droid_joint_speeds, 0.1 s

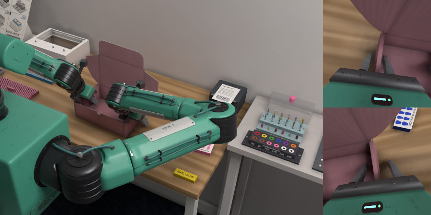R joints 93 35 -103 122 52 -80 96, 567 -110 24, 54 -3 -84, -5 -100 0, 67. L joints 95 36 -105 120 53 -75 90, 578 109 25, 54 -2 -84, -4 -100 0, 34. Torso joints 500. Base. Camera -449 -711 993, 71 35 -61, 47 -88 4

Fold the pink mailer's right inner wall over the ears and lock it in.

[0.08, -0.06, 0.06, 0.04, 0.15, -0.20, 0.06, 0.39, 0.07, 0.03, 0.06, 0.10, 0.09, -0.08, 0.01, 0.69, 0.001, 0.000, 0.000, 0.00]
